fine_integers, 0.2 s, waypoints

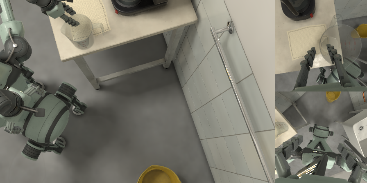R 332 34 343, 0 0 -100, 0 -100 0, 116. L 201 439 128, 28 21 -94, 73 -68 6, 42. Camera 686 88 1286, -9 17 -98, 89 46 0
33183,3378,34297,-31404,6,-1,11600,20052,43900,12777,-27549,-12202,-5247,4223

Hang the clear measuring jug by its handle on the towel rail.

33167,3372,34299,-31411,7,0,11600,20172,43926,12417,-27533,-12209,-5274,4221
